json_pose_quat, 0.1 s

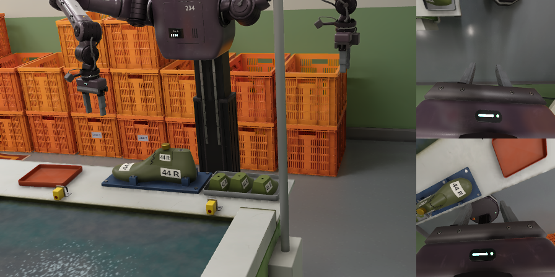R 468 -220 245, 0 0 -100, -25 -97 0, 64. L 212 615 361, 0 0 -100, -100 3 0, 46. Base. Camera 2061 921 825, -86 -38 -35, -38 92 -7
{"right": {"position": [0.468, -0.220, 0.245], "rotation": [0.002, -0.992, 0.128, 0.000], "gripper": 0.064}, "left": {"position": [0.212, 0.615, 0.361], "rotation": [0.002, 0.696, -0.718, 0.002], "gripper": 0.046}, "base": [0.000, 0.000, 0.000]}

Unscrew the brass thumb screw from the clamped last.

{"right": {"position": [0.468, -0.219, 0.245], "rotation": [0.002, -0.992, 0.128, -0.001]}, "base": [0.007, -0.017, 0.029]}
